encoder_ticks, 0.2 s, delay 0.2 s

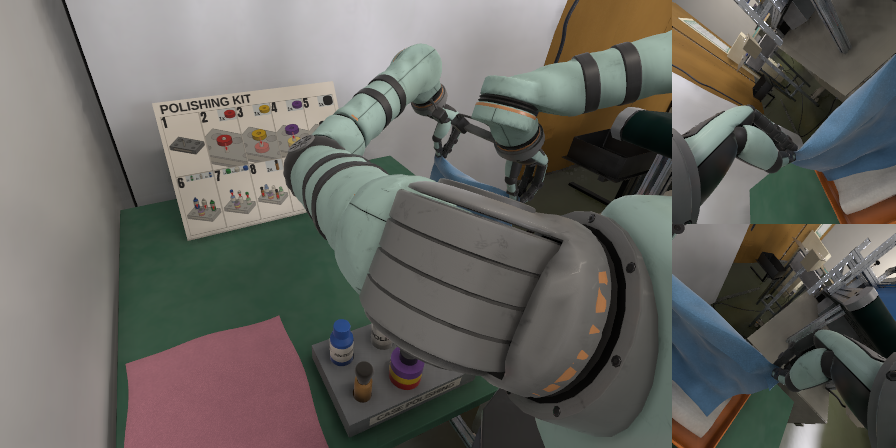R joints 116 13 -96 80 -133 123 -79, 472 48 190, 0 0 -100, 54 -84 0, 0, tips 15 38 102, 18 49 105, 3 43 104. L joints 70 42 -38 72 100 -83 3, 637 148 190, 6 1 -100, -59 81 -2, 0, tips 9 -31 103, 17 -37 104, 3 -45 103. Torso joints 242. Base. Camera -118 295 532, 81 8 -58, 10 -99 0
3373,2202,959,2961,530,3452,1146,0,15,38,102,18,49,105,3,43,104,2847,2527,1620,2870,3191,1105,2077,0,9,-31,103,17,-37,104,3,-45,103,242,0,0,2048

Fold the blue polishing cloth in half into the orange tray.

3429,2179,972,2930,565,3483,1114,0,14,50,97,17,37,101,4,39,103,2855,2586,1636,2919,3251,1057,2108,0,15,-47,97,16,-26,98,3,-43,102,242,0,0,2048
